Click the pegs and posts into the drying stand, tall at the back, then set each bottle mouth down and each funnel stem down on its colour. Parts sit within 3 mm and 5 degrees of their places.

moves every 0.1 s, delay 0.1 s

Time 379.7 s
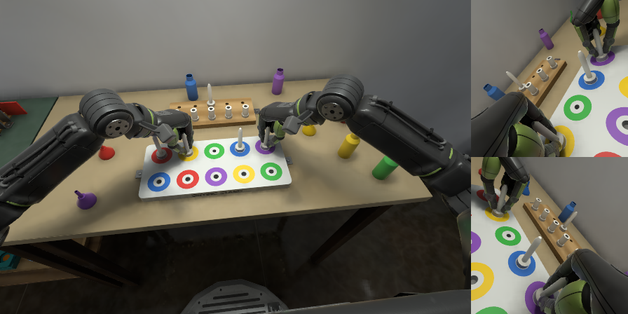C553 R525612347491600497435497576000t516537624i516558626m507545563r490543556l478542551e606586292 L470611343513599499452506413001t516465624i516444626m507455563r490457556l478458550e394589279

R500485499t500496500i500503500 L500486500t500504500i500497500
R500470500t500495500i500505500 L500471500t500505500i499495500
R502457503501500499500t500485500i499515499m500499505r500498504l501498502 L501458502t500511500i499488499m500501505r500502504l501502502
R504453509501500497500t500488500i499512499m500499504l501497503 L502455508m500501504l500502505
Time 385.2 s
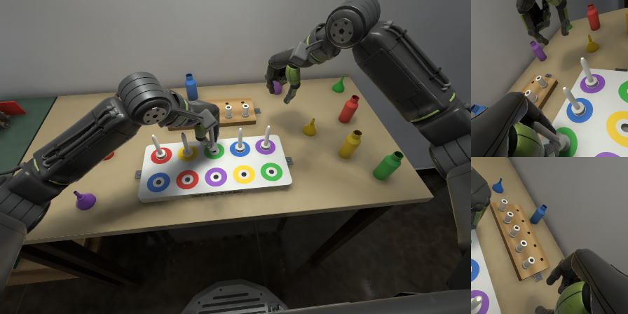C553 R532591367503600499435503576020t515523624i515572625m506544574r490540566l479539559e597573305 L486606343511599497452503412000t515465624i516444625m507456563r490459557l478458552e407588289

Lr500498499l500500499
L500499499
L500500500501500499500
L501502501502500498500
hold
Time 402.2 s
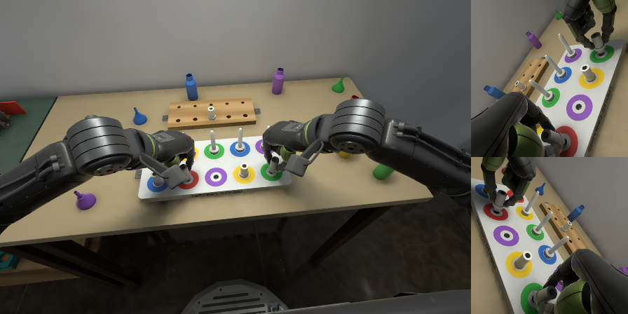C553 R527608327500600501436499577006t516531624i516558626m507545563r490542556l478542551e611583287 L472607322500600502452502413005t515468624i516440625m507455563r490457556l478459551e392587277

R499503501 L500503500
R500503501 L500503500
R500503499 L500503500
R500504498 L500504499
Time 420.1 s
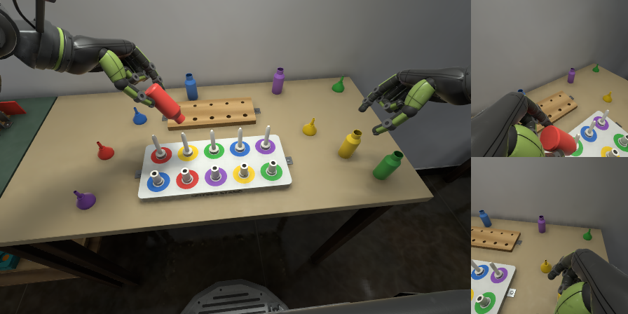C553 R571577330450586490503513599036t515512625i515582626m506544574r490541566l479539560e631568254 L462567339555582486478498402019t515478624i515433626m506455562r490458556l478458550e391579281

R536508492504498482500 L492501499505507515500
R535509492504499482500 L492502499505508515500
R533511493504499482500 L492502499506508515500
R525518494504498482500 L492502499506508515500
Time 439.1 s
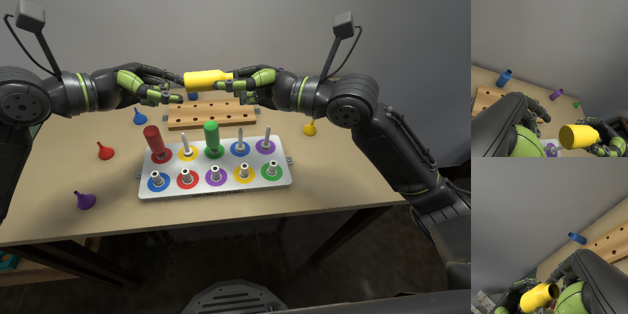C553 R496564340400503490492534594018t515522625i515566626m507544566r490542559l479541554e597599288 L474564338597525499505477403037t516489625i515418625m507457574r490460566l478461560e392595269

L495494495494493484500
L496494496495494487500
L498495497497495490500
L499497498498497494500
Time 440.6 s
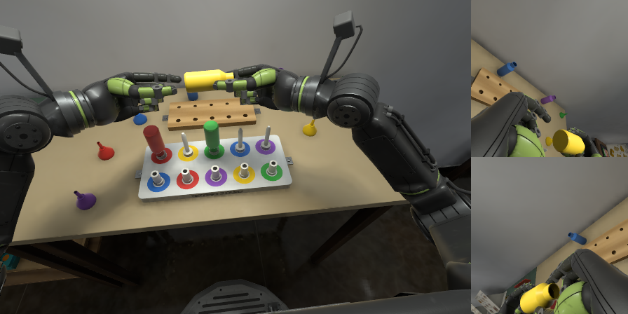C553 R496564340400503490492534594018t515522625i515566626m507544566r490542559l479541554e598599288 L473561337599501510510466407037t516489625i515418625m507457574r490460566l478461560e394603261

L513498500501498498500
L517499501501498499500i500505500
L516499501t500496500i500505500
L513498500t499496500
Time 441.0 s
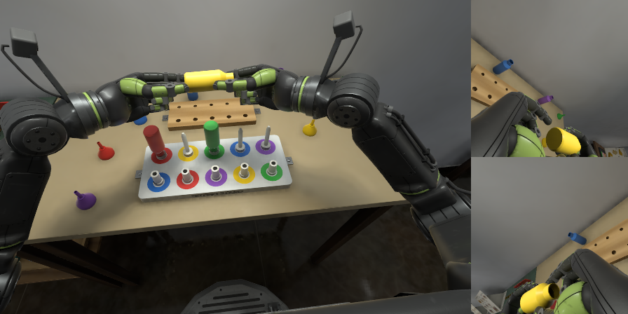C553 R496564340400503490492534594018t515522625i515566626m507544566r490542559l479541554e597599288 L478561338599499512511466407030t516485625i515423625m507457574r490460566l478461560e397605263

L510499500t499496500i499505500
Lt500496500i500504500
L501499499t500495500i500505500
Lt500495500i500505500
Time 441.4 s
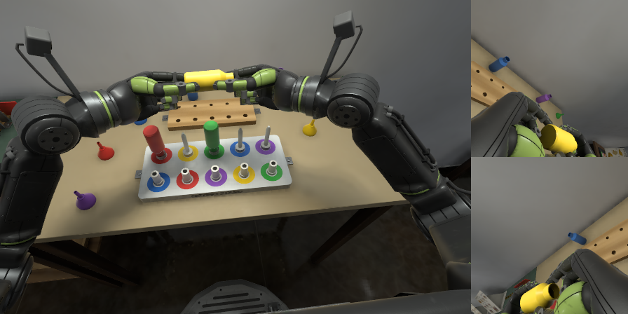C553 R496564340400503490492534594018t515522625i515566626m507544566r490542559l479541554e597599288 L481561338599499512511466407022t515480625i515428625m507457574r490460566l478461560e400605266

Lt500495500i500505500
Lt500495500i500501500
Lt500497499i500503499
Lt500493498i501508498m500500499r500500499l501499498
Lt501490497i502513497m500500497r500500497
Rt500506499i501495499 Lt501489497l501499497
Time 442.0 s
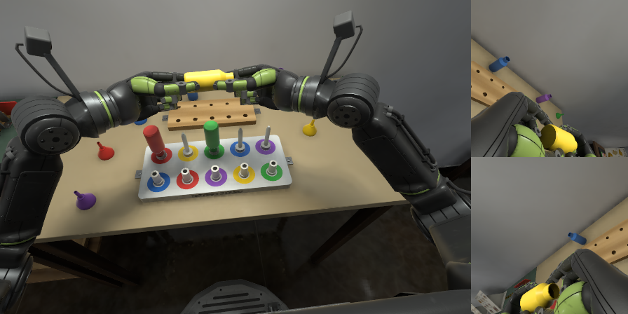C553 R496564340400503490492534594018t515522625i515566626m507544566r490542559l479541554e597599288 L481561338599499512511466407017t515476624i515431625m507457574r490460566l479461559e400605266

R500500499t500502500i500498500 L500500499m500500497r500500497
R502501500t500499500i500501500 L499501499t501489498m500500497r500500497l500500498
R514501502500500499500t500497500i500503500 L494500499501502503500m500500497r500500497l500500498
R527501507501500498500t500495500i500505500 L489499499502503506500m500500497r500500497l500500498
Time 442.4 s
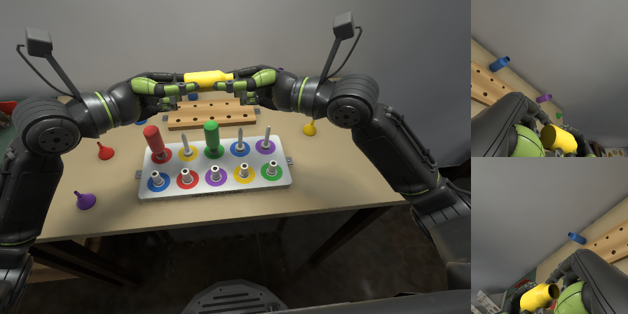C553 R496564340401503490492534594020t515521625i515567626m507544566r490542559l479541554e598599288 L481561338599499512511466407016t515475624i516432625m507457570r490460562l479460556e400606266

R528503516504498493500t500488499i500516499m500499503r500500502l500500502 L490500500504505510500
R524504526507495487500t500492500i500513500m500498504 L495501501506507514500m500500497r500499497l500499498
R519504530509494485500m500500506 L497501502506508516500
R515505530509494484500i500502500r500500502l500500502 L497500502506507516500
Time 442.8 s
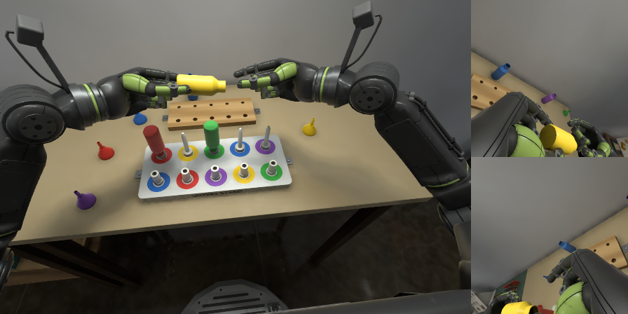C553 R508566347402514487492530595035t515512624i515580626m507543569r490541561l478541555e605591287 L478562338599513505509473404016t515476624i516432625m507457566r490460559l479460554e395600267

R514505530509494484500m500501503 L497500501506507516500m500499498r499499498l500499498
R513504529510494484500r500500502 L497500500506508515500
R513505528510494484500r500500502l500500501 L498501500506508515500
R513506529509494484500m500500501r500500502l500500501 L498500501506508516500m500499499r500498499
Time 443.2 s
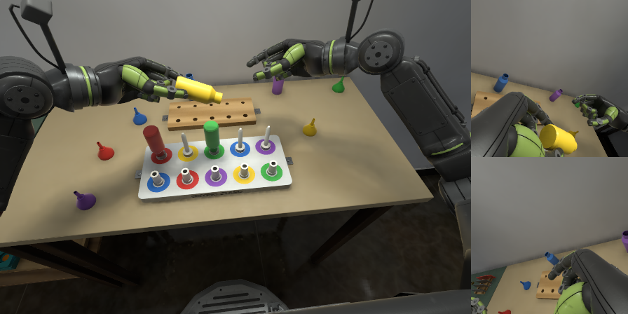C553 R515569360410539481488520597037t515511625i515582626m507544573r490541563l478541557e603584295 L476564339593536496503483401016t515476624i516432625m507456564r490459556l478458552e392592272

R513506529509495484500r500500502 L498500501506507516500
R512505529510495484500 L498501501506507515500
R512505529510494483500r500499501l501499501 L498501500506508515500
R513505529509494483500r500499501 L498500500505508516500
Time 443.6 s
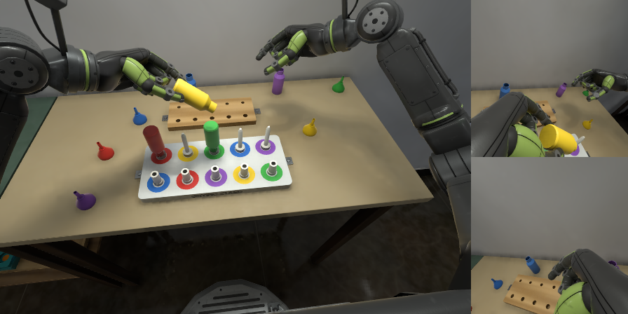C553 R522573373424561479482510598037t515511625i515582626m507544574r490541565l478541558e598577302 L475565339581558491494492400017t515476624i516432625m507455563r490457556l478458551e392585278

R513505528509495484500 L499500500506507516500
R512506528510495484500l500499501 L499501500506507515500
R512506528510495484500 L499501500506507515500
R513505528510494484500 L499501500506508516500
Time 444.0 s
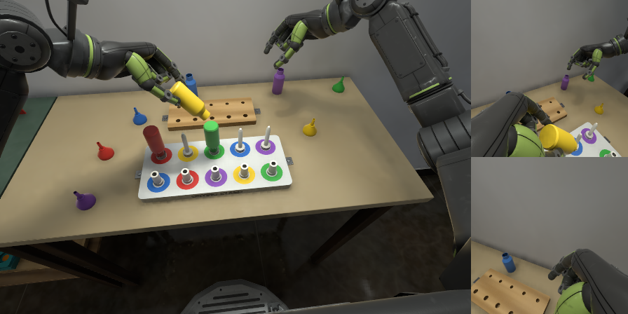C553 R529577386443580482474503596037t515511625i515582626m507544574r490540566l479539559e591569309 L474567340564576488484498401017t515476624i516432625m507455563r490457556l478458551e393578283

R513506528510494484500 L499501500506508516500
R512507528509495484500l501500500 L499501500506507515500
R511507527509495484500 L499501500506507515500
R511509525510494484500 L499502500506508516500
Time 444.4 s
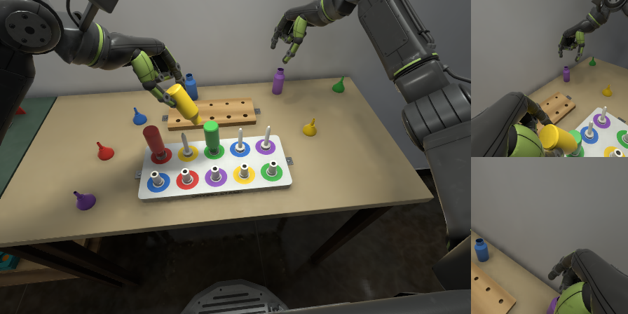C553 R536581400465593489465498594037t515511625i515582626m507544574r490540566l478539560e582561315 L472568340542590489472501404017t515476624i516432625m507455563r490457556l478458551e395572287

R509516520510494484500 L499502499506508516500
R505523513510495484500 L500502499506507515500
R502526506509495487500 L500505499506507515500
R500524501507496490500 L500509499505507514500
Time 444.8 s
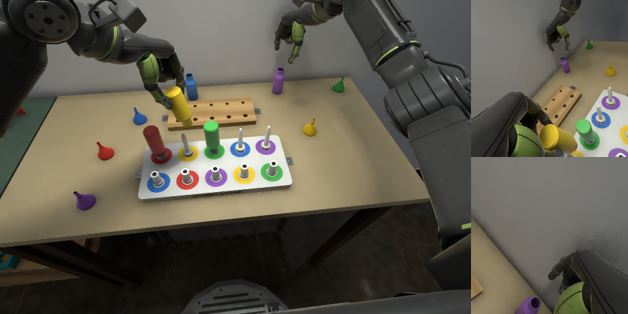C553 R541588409489599499455496589037t515511625i515582626m507544574r490540566l479539560e574558318 L471570341519598494461502408017t515476624i516432625m507455563r490457556l478458551e397567291

R500514499 L501514499504506512500
R499504498 L501516498504505509500
R499499498500500500500 L500510498
L499503499501500501500
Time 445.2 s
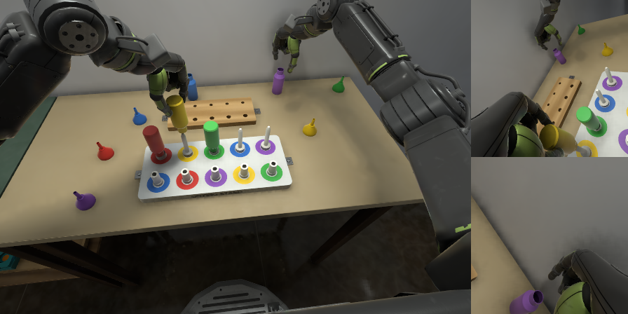C553 R541595410498600505451495587037t515511625i515582626m507544574r490540566l479539560e575562317 L471576341500600500452500412017t515476624i516432625m507455563r490457556l478458551e399566292

hold
hold
R500509499t500504500i500495500 L500508499
R500518499 L500519500499500501500t502489497i501511497
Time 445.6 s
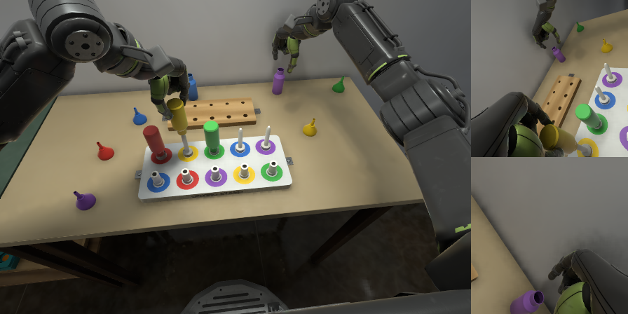C553 R541595410499600505451495587037t515511625i515582626m507544574r490540566l479539560e575562317 L470577341499600501452500412017t515476624i516432625m507455563r490457556l478458551e399566292

R500522499t500504500i500495500 L500525500
R499521498t500504500i500494500 L500526500
R499517498t500504500i500494500 L500524499
R500512498t500504500i500494500 L499521498
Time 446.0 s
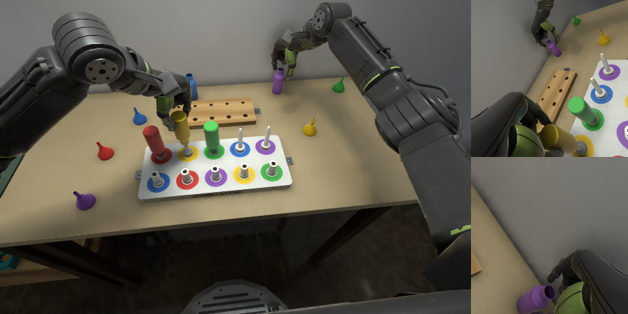C553 R541604410499600505451495587030t515516625i515576626m507544574r490540566l479539560e575567316 L470587341498600500452499412017t516476624i515432625m507455563r490457556l478458551e398572290

R500505499t500505500i500494500 L499515498
Rt500505500i500494500 L500510499
Rt500505500i500494500
Rt499506500i500499500
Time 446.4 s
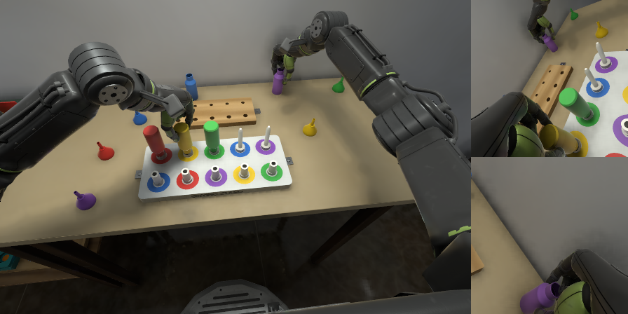C553 R541607410499600505451495587021t515521625i515569626m507544573r490540566l479539560e575568316 L470595341498600500452499412017t516476624i515432625m507455563r490457556l478458551e397576288

Rt500502499i501496499
Rt500506499i501492498m499500500r500500499l500500499
Rt501510498i502487497m500500497r500500497l500500497
Rt501512497i502486496l501500497
R501499498m500500497r500500497 Lt500492498i501508498
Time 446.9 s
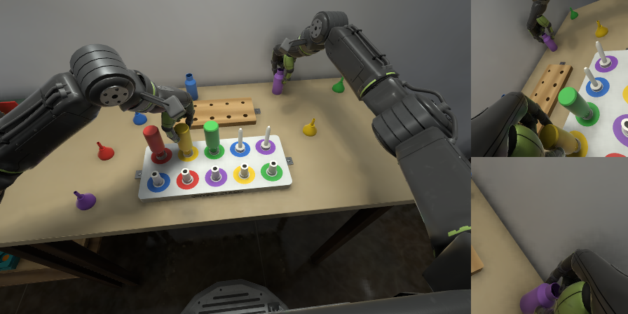C553 R541607410499600505451495587018t515523625i515567626m506544571r490540564l479539558e575568316 L470595341498600500452499412017t516476624i515432625m507455563r490457556l478458551e397576288

R501488498499501501500t501513497m500500497r500500497l501501497 L500499499501501500500t500497500i500503500
R501473498498501503500i501488497m500500497e500485503 Lt500501500i500499500
R501461499496503508500m500500497r500500497e498478504 L500499499500501500500t500503500i500497500
R502457499494506512500m500500497r500501497l500500498e495475506 L500497499t500505500i500495500
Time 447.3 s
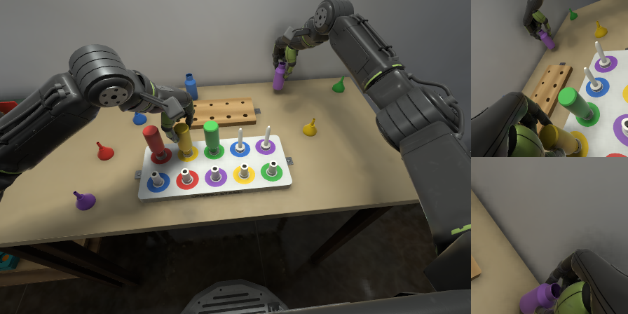C553 R541600410495600503453495588018t515523624i515566625m507544567r490540561l479540555e575565316 L470595341498600501451499413019t516477624i515431625m507455563r490457556l478458551e397576287

R501458498492507515500 L500485499t499513500i500486500m500501505r500502504l501502502
R499461495491507516500m500500497r500501497l500500498 L500472499500499499500t499510500i500488500m500501506l500501503
R494470487491506515500 L499467498498497495500i500492500m500500506r500502507l501502506
R490477479492506515500 L499468498496495490500m499500506
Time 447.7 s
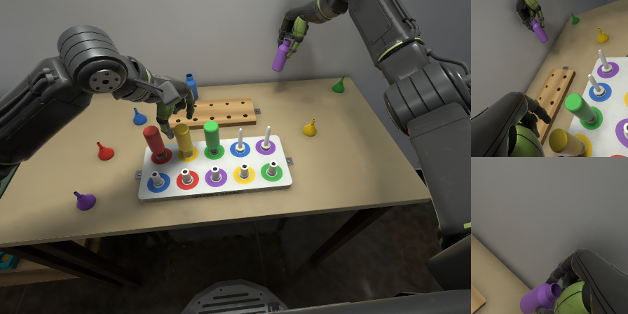C553 R540583408472596493464496593018t515523624i515566625m507544564r490541558l479540552e574556318 L470588341500600500452500413036t515488624i515418625m507456568r490459559l478460553e397573289

R486485472492507516500m500501499r500501499l500501499 L499477499495494487500m499501505r500500504l500500503
R483490467492507517500 L498486499494493485500m500501504r500500502l500500502
R482492465491506516500 L498491498494492484500r500500502l500500502
R481492464491506516500r499501499l500501499 L498492498494491484500m500500501r500500502
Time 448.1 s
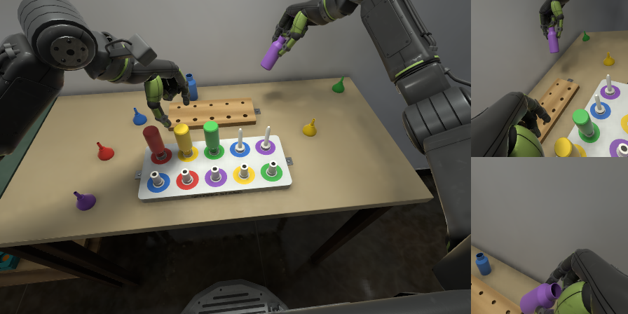C553 R532577396449585487475499597018t515523624i515566625m507545563r490542557l478541551e584563314 L470579341520598493461501408037t515489624i515418625m506457573r490459564l478460558e396572288

R480492464491506517500e520521485 L498492498494492484500
R481493464491506517500 L498493498494492484500
R481493465491506516500 L499493497493492484500
R481493465492506516500 L499493497493492484500
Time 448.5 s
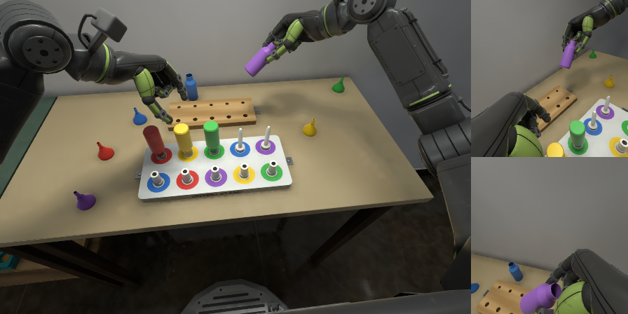C553 R523573381429569484484507599018t515523624i515566625m507545563r490543556l478542551e593573307 L471575340545589488473500404037t515489624i515418625m506457574r490459566l479461559e393576284

R481493465492506516500 L499493498494492484500e493508488
R481493465491506516500 L499493497494492484500
R481493465491506516500 L498493497494492484500
R481493464491506517500 L499493497494492484500
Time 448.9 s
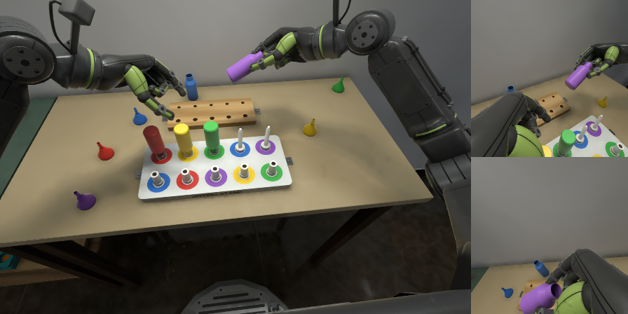C553 R513570366413548486492515598018t515523624i515566625m507545563r490543556l478542551e598581300 L471572339567573487485496401037t515489624i515418625m506457574r490459566l479461559e390580279

R481493465492506516500 L500493498494492484500
R480493464492506516500 L500494497494492484500
R480494464491506516500 L499494497494492484500
R481494465491506516500 L500494497494492484500
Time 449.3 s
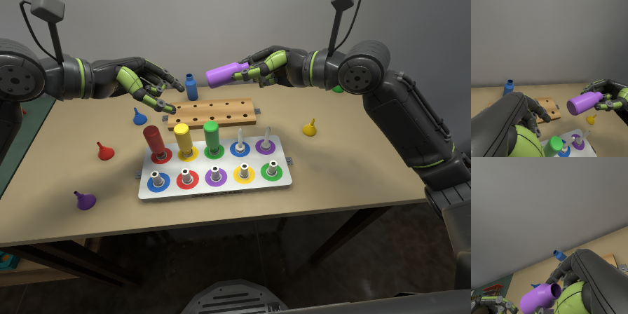C553 R503566351403524491498526597018t515523624i515566625m507545563r490543556l478542551e601589293 L472569339584554490495489401037t515489624i515418625m506457574r490459566l479461559e389585274

R483494470493505513500e492519491 L500494497494492484500
R487495477495504510500 L500494497494492484500
R493497487497502506500 L501493497494492484500
L501493496494492484500
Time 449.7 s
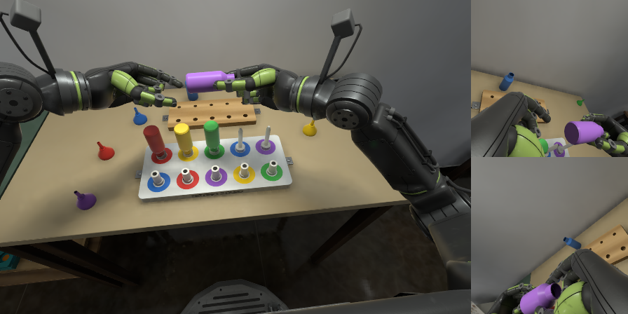C553 R496564340400506498500534594018t515523624i515566625m507545563r490543556l478542551e597598289 L472565338595531497504480402037t515489624i515418625m506457574r490459566l479461559e388591268

L501494496494493484500
L501494497494493484500
L502494497495494486500
L502496497496495490500
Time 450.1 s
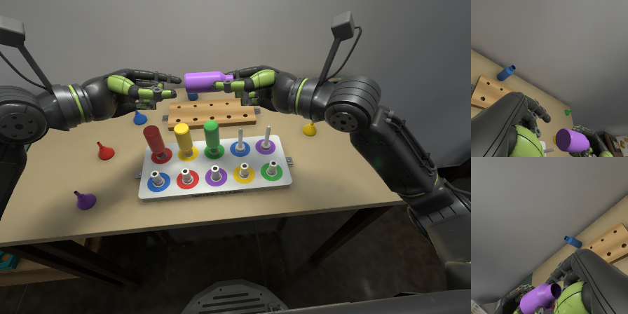C553 R496564340400506497500534594018t515523624i515566625m507545563r490543556l478542551e597599289 L472562337600507507509469405037t515489624i515418625m506457574r490459566l479461559e389597262

L501497498498497495500
hold
L500499499500500500500
hold
L502500499t500495500i500505500
L507501500500500499500
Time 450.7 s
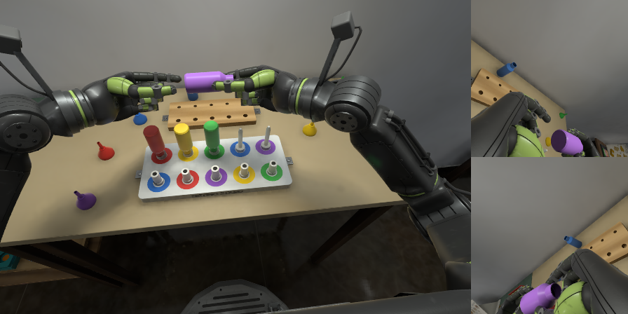C553 R496564340400506497500534594018t515523624i515566625m507545563r490543556l478542551e597599289 L472561337599501510510466407037t515489624i515418625m506457574r490459566l479461559e391599261

L513501501t500495500i500505500
L516500501t500496500i500505500
L516499500t500497500i500505500
L513499500t500497500i500505500
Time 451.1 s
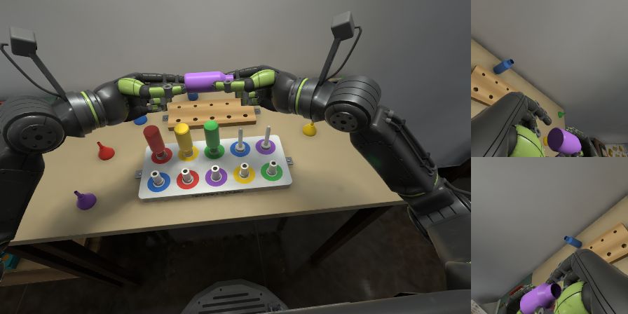C553 R496564340400506497500534594018t515523624i515566625m507545563r490543556l478542551e597599289 L477562338599500510509466407029t515484624i515423625m506457574r490459566l479461559e394601263

L510499500t500497500i500505500
Lt500496500i500505500
Li500505500
L500499499t500496500i500505500
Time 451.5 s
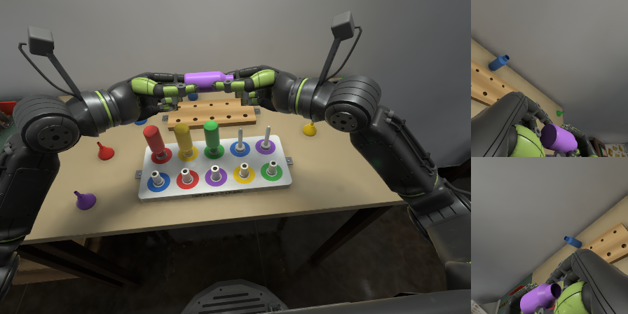C553 R496564340400506497500534594018t515523624i515566625m507545563r490543556l478542551e597599289 L481562338599500510509466407022t515480624i515429625m506457574r490459566l479461559e397602266

Lt500496500i500501500
hold
Lt499499500i500504499
Lt500496499i501510498m500500499r500500499l500500499
Lt500491498i501514497m500500497r500500497l501500497
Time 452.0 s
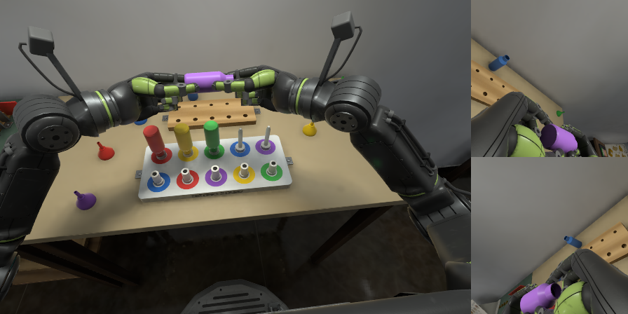C553 R496564340400506497500534594018t515523624i515566625m507545563r490543556l478542551e597599289 L481562338599500510509466407018t515477624i515430626m506457574r490459566l479461559e397602266

Rt501510498i501491498 Lt501490498
R500500499t500503500i500497500 Lt501489498i502512497m500500497r500500497
R503501499t500499500i500501500 L500500499i502512497m500500497r500500497l500500498
R515500501t500497500i500503500 L498501499501501503500m500500497l500500498
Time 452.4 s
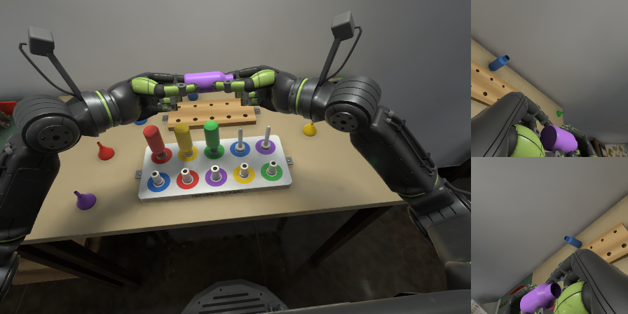C553 R496564340400506497499534594019t516522624i515567626m507545563r490543556l478542551e597599289 L481562338599500510509466407017t515477624i515433625m506457571r490459563l479461556e397602266

R528499503501499498500t500495500i500505500 L497500499502503507500m500500497r500500497l500500498
R534498503503497492500t500488500i500515500m500499505r500500503l500499504 L503500501504505511500m500500497r500500497l500499498
R534497503505496486500t499491500m500499506r500499504l500499503 L511500503506507514500
R531496504506495483500t500495500m500500506r500498507l501498506 L515500504506508515500m500500497r500499498l500499498
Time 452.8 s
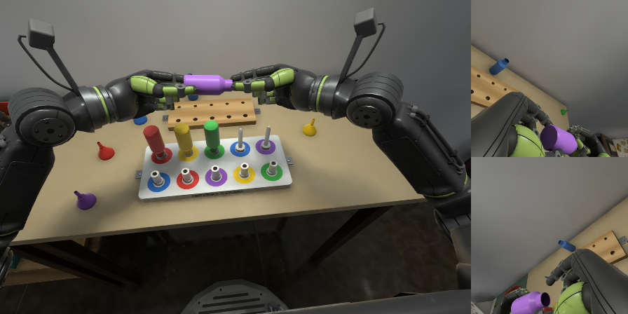C553 R506564341401511495499533594027t515517625i515573626m507545563r490542556l478541551e606593285 L481563339599509506509470405017t515477624i515433625m506457567r490460559l479460554e395599268

R528496503506495483500m500500506r500499504l501499502 L516500503506507515500
R526496502506495483500m499500505r500500504l500500502 L516500503506507515500
R525496502506494482500m499499504r500500502l500500502 L516500503506508515500m500499498r499499499l500499499
R525496502506494482500r500500502 L515500503506508515500
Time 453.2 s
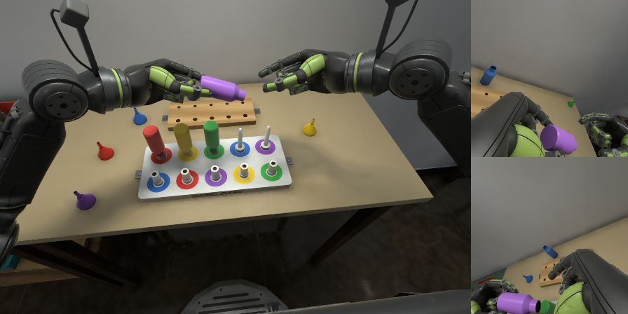C553 R520564342407536490499525597037t515511625i515583626m507544572r490541562l478540556e615581283 L488564340595531496503480402017t515477624i515433625m506457564r490459557l478459552e397592278

R524496502506495483500m500500501r500500502 L515500503506507515500
R524496502506495482500r500500502l501500502 L516500502506507516500m500499500r500499499
R524497502506494482500 L516500502506507516500
R524497502506494483500r500499501 L516500503506507515500
